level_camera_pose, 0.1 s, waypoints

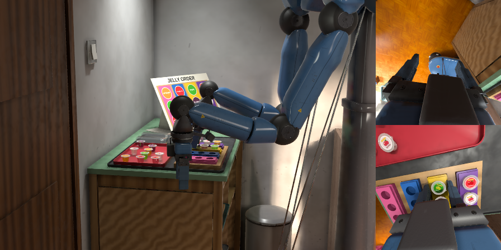R 30 466 1984, -24 97 4, 18 0 98, 45. L -15 466 1494, 0 100 0, -10 0 99, 94. Base. Camera 524, 0 19 98, 100 -1 0
R507617746476597504518500598045 L496617623500600500490500599094 B500500500

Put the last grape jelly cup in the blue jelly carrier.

R507613746476597504518500598045 L496617624
